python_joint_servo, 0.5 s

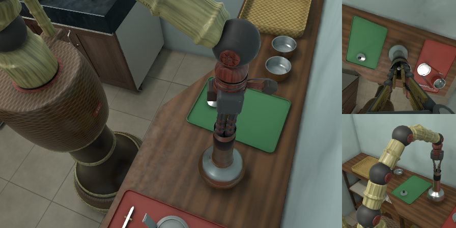R joints 6 34 11 75 -3 60 162, 718 -83 314, -2 -4 -100, 23 -97 4, 11. Torso joints 350. Base. Camera 766 -427 930, -27 47 -84, 94 31 -13
arm.servo_j([0.105, 0.595, 0.200, 1.317, -0.049, 1.044, 2.830])
arm.gripper.move(0.011)
torso.move(0.350)
base.move(0.000, 0.000, 0.000)

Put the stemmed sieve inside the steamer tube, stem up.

arm.servo_j([0.105, 0.598, 0.198, 1.313, -0.050, 1.047, 2.830])
arm.gripper.move(0.026)
